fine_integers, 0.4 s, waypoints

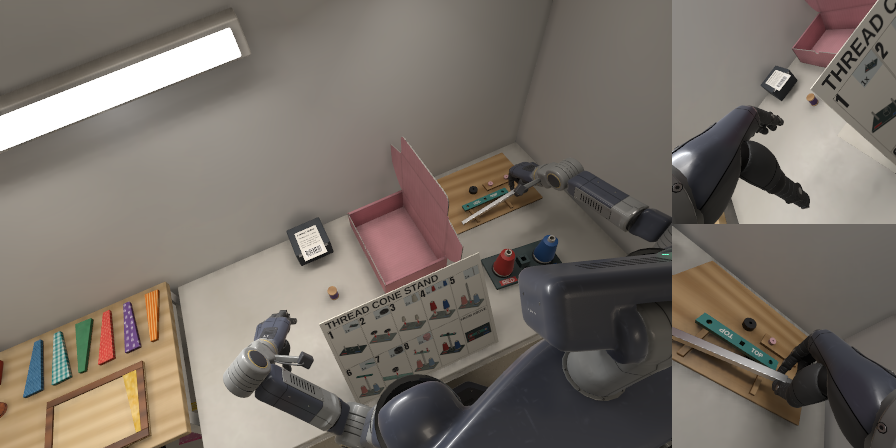R 572 -432 74, 6 -1 -100, 100 -6 6, 1, tips 15 35 124, 16 58 126, 6 44 65, -9 41 58, -21 40 52. L 400 380 218, 0 0 -100, -90 43 0, 96, tips 15 12 123, 21 -106 124, 4 -106 125, -13 -107 122, -28 -104 102. Base. Camera 16 249 1151, 56 -10 -82, -41 -89 -18
57227,-43167,7365,22572,21193,582,90,1521,3524,12423,1577,5789,12563,615,4439,6503,-944,4087,5795,-2133,4037,5216,40036,37999,21843,16760,-26570,-9,9600,1504,1199,12308,2111,-10566,12423,401,-10620,12530,-1255,-10690,12154,-2815,-10436,10222,0,0,0

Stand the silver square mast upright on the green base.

58862,-38428,14792,21390,22404,606,0,1632,3990,12316,1683,5277,12453,642,4439,6627,-1010,4228,5864,-2133,4137,5216,40021,38031,21825,16765,-26573,-5,9600,1502,1198,12309,2112,-10566,12424,401,-10619,12530,-1257,-10690,12154,-2817,-10436,10223,-4,-2,-5
